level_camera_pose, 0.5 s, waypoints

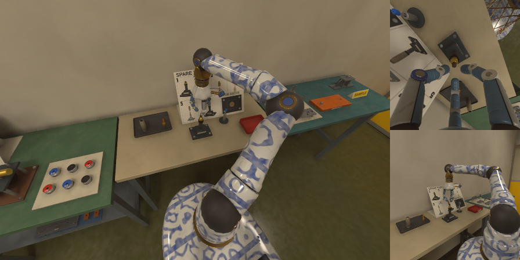R 30 500 558, 0 100 0, -74 1 -67, 25, tips 0 -21 147, 18 10 146, -18 10 146. Base. Camera 678, 0 76 65, 100 0 0
R507625389500600500426501433025t500500500i500500500m500500500 B500500500

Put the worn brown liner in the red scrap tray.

R508631390501600500426501433014t500504499i496498498m504498498
